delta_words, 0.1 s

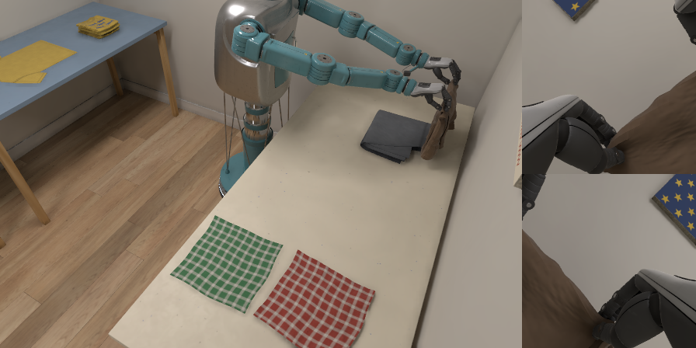R 691 811 1166, 63 69 -36, 60 -73 -34, 2, tips 16 33 124, 22 50 125, 7 50 126. L 783 806 1336, 63 68 -37, -59 73 34, 2, tips 15 -35 125, 22 -53 125, 9 -52 127. Base. Camera 1852, 0 71 71, 100 0 0

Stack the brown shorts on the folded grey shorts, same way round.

R down 20 tipaway 0 close 2t504532485i496477488m498489494 L left 1 down 16 away 2 tipaway 0 close 2t504468485i498520491m496513493 B500500500
